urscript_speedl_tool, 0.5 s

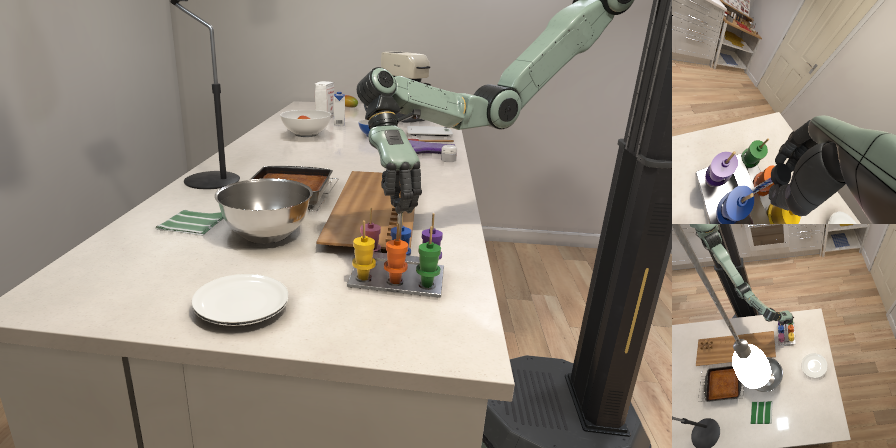R 142 397 1096, -1 100 0, 29 0 -96, 30, tips 19 32 149, 31 80 150, 8 81 149, -14 49 80. Base. Camera 588, 0 38 92, 100 0 0

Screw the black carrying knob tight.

speedl(in_tool([0.001, 0.001, 0.000, -0.01, 0.00, -0.47]), a=5)
rq_move(203)
set_thumb([0.000, 0.006, -0.002])
set_index([-0.002, -0.006, -0.001])
set_middle([0.000, -0.004, -0.001])
set_ring([0.000, 0.000, 0.000])
set_base([0.000, 0.000, 0.000])
